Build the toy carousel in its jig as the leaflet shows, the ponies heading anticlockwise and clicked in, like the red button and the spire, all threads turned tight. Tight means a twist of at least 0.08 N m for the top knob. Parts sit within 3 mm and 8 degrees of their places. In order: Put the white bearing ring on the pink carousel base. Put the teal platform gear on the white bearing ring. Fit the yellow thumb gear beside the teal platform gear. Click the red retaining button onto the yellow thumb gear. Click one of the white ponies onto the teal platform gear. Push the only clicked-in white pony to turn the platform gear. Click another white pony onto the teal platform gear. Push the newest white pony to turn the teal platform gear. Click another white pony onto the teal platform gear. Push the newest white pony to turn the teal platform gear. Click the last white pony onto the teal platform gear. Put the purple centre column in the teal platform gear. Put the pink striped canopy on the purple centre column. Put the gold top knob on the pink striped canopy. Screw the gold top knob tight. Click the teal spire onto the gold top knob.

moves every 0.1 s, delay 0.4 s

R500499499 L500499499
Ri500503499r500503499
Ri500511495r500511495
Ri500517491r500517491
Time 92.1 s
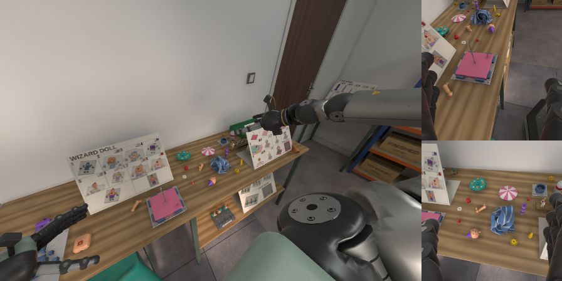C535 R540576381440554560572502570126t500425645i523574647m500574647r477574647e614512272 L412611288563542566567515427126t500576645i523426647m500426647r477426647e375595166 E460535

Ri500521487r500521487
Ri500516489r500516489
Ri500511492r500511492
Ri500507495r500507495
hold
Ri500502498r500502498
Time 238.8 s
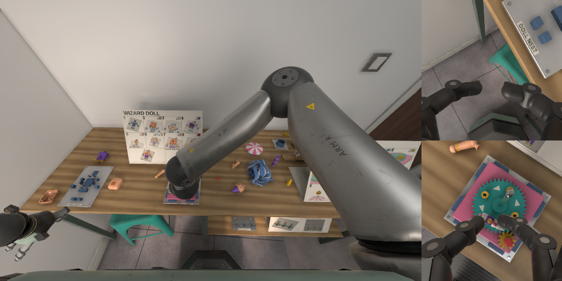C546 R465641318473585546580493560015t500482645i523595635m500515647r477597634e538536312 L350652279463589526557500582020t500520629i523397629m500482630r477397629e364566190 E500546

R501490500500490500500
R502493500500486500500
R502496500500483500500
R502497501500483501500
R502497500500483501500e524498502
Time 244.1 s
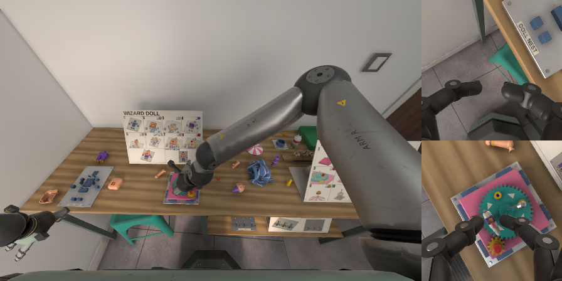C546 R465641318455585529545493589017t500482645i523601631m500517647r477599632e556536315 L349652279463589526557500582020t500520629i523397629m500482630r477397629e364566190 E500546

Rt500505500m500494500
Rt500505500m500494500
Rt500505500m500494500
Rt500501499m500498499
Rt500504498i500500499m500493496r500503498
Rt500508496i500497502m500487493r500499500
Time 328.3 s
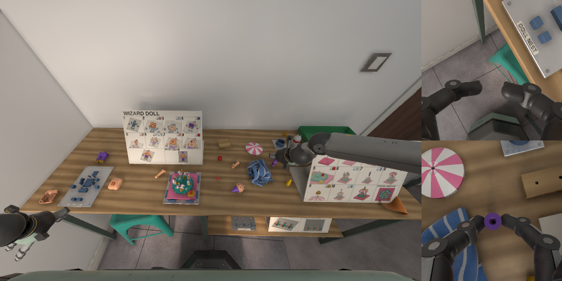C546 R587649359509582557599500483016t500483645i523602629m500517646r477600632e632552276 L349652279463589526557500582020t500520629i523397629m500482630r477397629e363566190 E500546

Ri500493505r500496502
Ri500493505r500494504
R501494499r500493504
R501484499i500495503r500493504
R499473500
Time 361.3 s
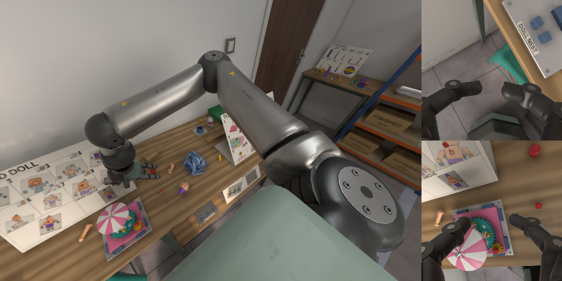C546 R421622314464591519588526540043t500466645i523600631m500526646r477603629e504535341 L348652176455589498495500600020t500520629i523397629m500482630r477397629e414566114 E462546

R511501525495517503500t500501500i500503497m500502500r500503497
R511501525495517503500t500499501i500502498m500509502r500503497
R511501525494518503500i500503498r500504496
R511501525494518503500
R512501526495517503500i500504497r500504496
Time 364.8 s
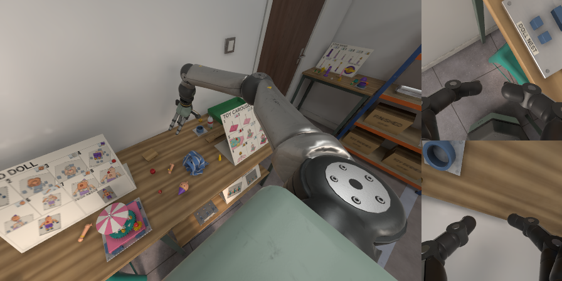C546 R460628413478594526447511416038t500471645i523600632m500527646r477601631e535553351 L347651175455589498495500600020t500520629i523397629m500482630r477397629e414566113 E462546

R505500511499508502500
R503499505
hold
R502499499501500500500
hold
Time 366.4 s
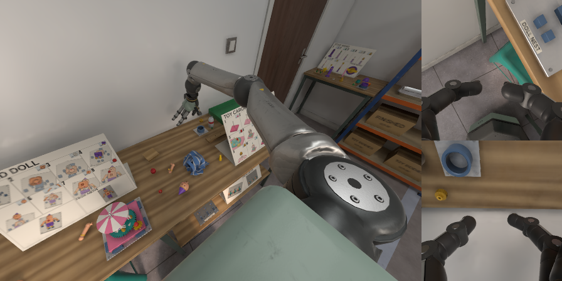C546 R466629425480594528425504434038t500471645i523600632m500527646r477601631e530554351 L347651175455589498495500600020t500520629i523397629m500482630r477397629e414566113 E462546

R514499501500502500500 B498495512
R514499500500503501500 B498494512
R514499500500503501500 B497493514
R516500501500503500500e510496501 B497493515
R518499500500503500500e512496501 B498492516
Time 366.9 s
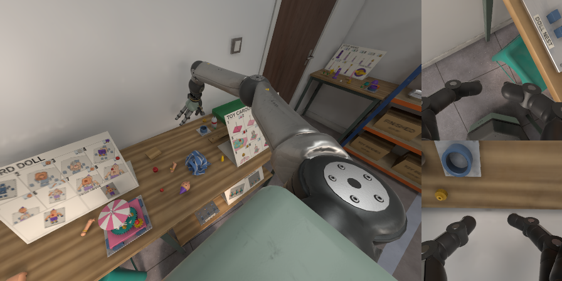C546 R471629425481594529423504437038t500471645i523600632m500527646r477601631e536554351 L347651175455589498495500600020t500520629i523397629m500482630r477397629e414566113 E462546

R517498500500503500500 B498491517
R519500500500504500500 B497491518
R520500499500504500500 B497491519
R521499498500504500500 B497491519
R521499499500504500500 B496490520
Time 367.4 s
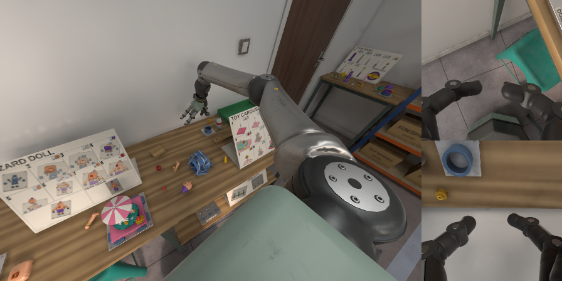C546 R480629426482594530419503441038t500471645i523600632m500527646r477601631e543554352 L347652175455589498495500600020t500520629i523397629m500482630r477397629e414566114 E462546

R522499499500504500500 B496490521
R522499498500504500500 B497489522
R523499497500505500500 B497489523
R523500498500505500500 B496489523
R523500497500504500500 B496489523
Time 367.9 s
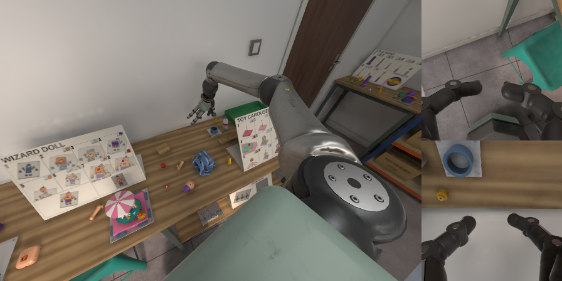C546 R490629425485594531415503448038t500471645i523600632m500527646r477601631e553554351 L347652175455589498495500600020t500520629i523397629m500482630r477397629e414566114 E462546

R524499495500504500500 B496489523
R525499495500505500500 B496488524
R524499496499505500500 B496488524
R524499496499505500500 B497488525
R524500495500505500500 B497488525
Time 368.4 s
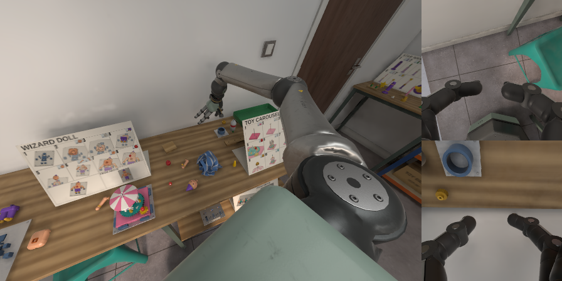C546 R503629424487594533411503455038t500471645i523600632m500527646r477601631e564555349 L347652175455589498495500600020t500520629i523397629m500482630r477397629e414566114 E462546

R524499494500505500500 B496488525
R525499493500505500500 B496488524
R524499492500505500500 B496488524
R523499492500505500500 B496488524
R523499493500505500500 B496489524
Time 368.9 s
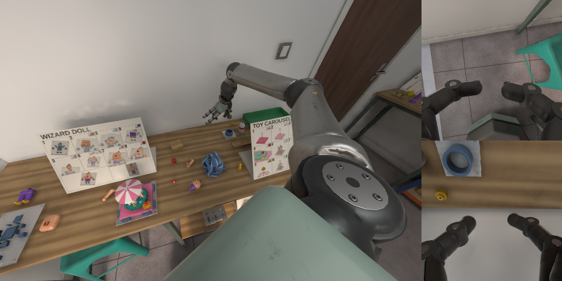C546 R516629422491594533407503464038t500471645i523600632m500527646r477601631e574555346 L347652175455589498495500600020t500520629i523397629m500482630r477397629e414566113 E462546

R523499492500505500500 B496489524
R522499491500504500500 B496489524
R522499491500504500500 B496488524
R522499491500505500500 B497489523
R520499491500505500500 B497489522
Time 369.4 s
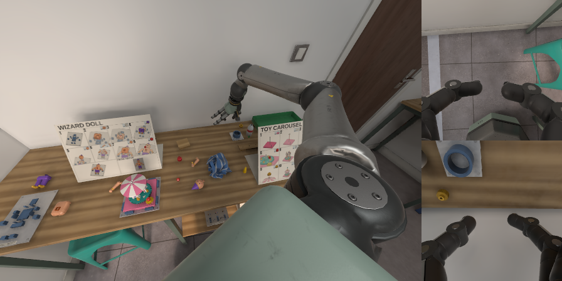C546 R528629418494594534404503473038t500471645i523600632m500527646r477601631e584555341 L347652176455589498495500600020t500520629i523397629m500482630r477397629e413566114 E462546

R519500492500504500500 B497489521
R519499491500504500500 B496490521
R519499491500504500500 B496491520
R517499491500504500500 B497491519
R516499491500504500500 B497491518
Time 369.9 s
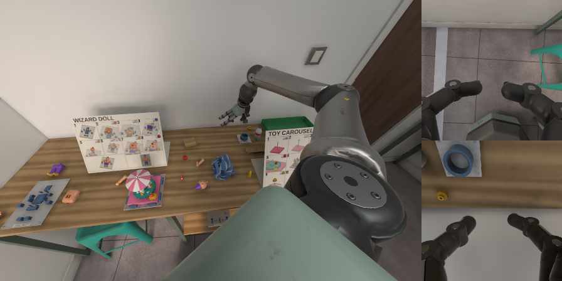C546 R540629414496594534402503481038t500471645i523600632m500527646r477601631e592555336 L347652176455589498495500600020t500520629i523397629m500482630r477397629e413566114 E462546

R515499491500503500500 B497491518
R515499491500503500500 B498492516
R514499492500503500500 B498492515
R512499492500503500500 B497493515
R512499492500503500500 B497494514
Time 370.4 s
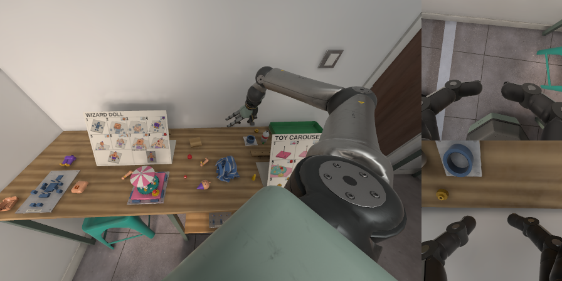C546 R549629409499594535401503489038t500471645i523600632m500527646r477601631e599555331 L347652176455589498495500600020t500520629i523397629m500482630r477397629e413566114 E462546

R511499493500503500500 B498494512
R509499494 B499494511
R508499495500502500500 B499495510
R507499495 B498496509
R507499494500501500500 B498496508
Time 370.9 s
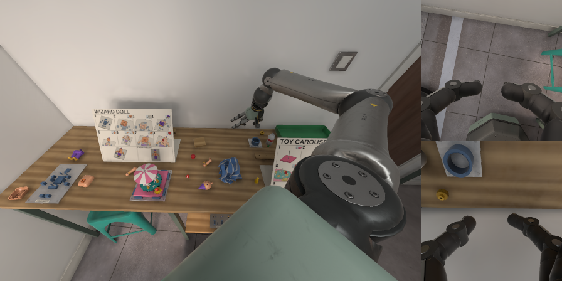C546 R556629405501594535400503494038t500471645i523600632m500527646r477601631e603554327 L347652176455589498495500600020t500520629i523397629m500482630r477397629e413566114 E462546

R506499494500501500500 B499497507
R505499496500501500500 B500498505
R503500498 B500498504
R501499498500501500500
R501499498
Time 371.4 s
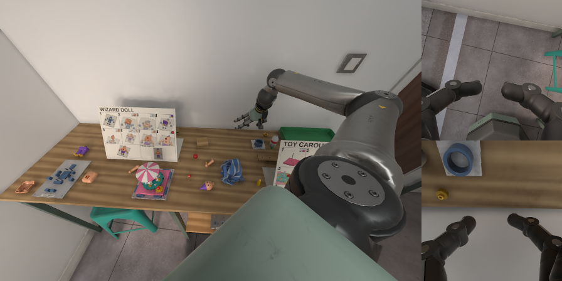C546 R559629403502594535400503497038t500471645i523600632m500527646r477601631e606554324 L347652176455589498495500600020t500520629i523397629m500482630r477397629e413566114 E462546

hold
hold
hold
hold
R508502503499502500500
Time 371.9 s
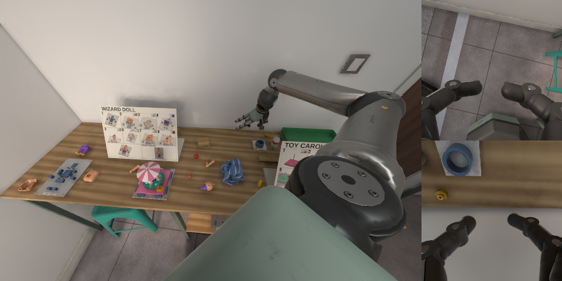C546 R560629402502594535400503498038t500471645i523600632m500527646r477601631e607554323 L347652176455589498495500600020t500520629i523397629m500482630r477397629e413566114 E462546

R516504507499503501500
R525507512498505501500
R532510515497507501500
R535511517497508502500
R536511517497508502500
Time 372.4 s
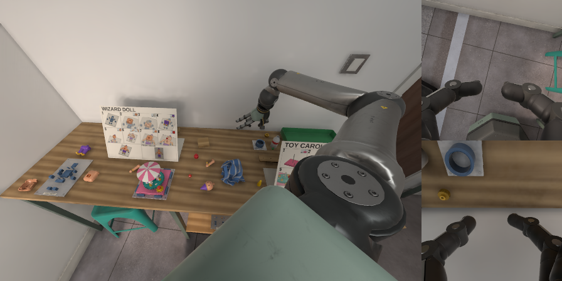C546 R564630404503594534400503501038t500471645i523600632m500527646r477601631e607554323 L347652176455589497495500600020t500520629i523397629m500482630r477397629e413566114 E462546

R534511517497507501500
R533512516498507501500
R529516513497506501500
R524521511497505500500
R515524508497504500500
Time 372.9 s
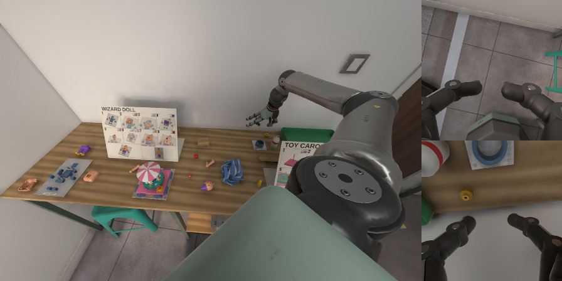C546 R582637413504596527401500514038t500471645i523600632m500527646r477601631e603555327 L347652176455589498495500600020t500520629i523397629m500482630r477397629e413566114 E462546

R509526504497502500500
R504522501498501500500
R502516499
R501508499500500500500
R500502498
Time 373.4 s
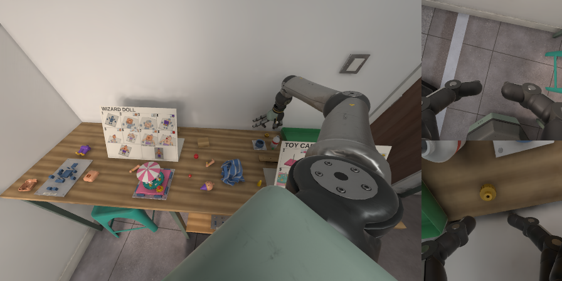C546 R593649419505598520403500523038t500471645i523600632m500527646r477601631e595559334 L347652176455589497495500600020t500520629i523397629m500482630r477397629e413566114 E462546

hold
R500499499500500500500
hold
hold
hold
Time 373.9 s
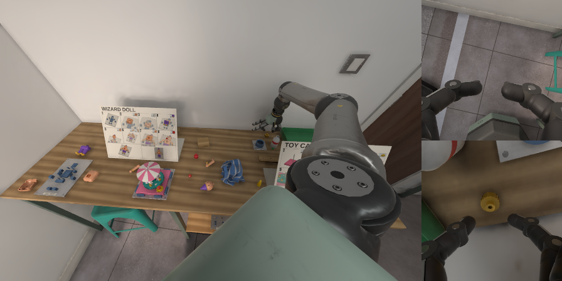C546 R593654419505598519403500523038t500471645i523600632m500527646r477601631e593561335 L347652176455589498495500600020t500520629i523397629m500482630r477397629e413566114 E462546

hold
R500498499
hold
hold
R500499498
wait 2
R500506499
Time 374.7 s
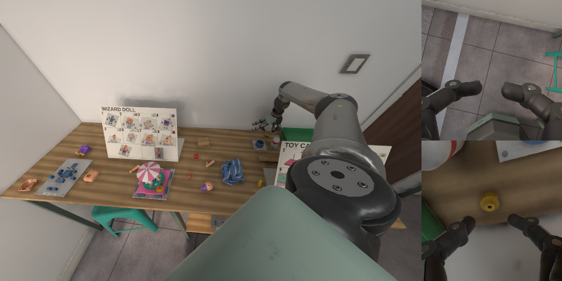C546 R593654419505598519403500523038t500471645i523600632m500527646r477601631e592561335 L347652176455589497495500600020t500520629i523397629m500482630r477397629e413566114 E462546

R500514499
R500517499
R501517499
R500514499
R500509499
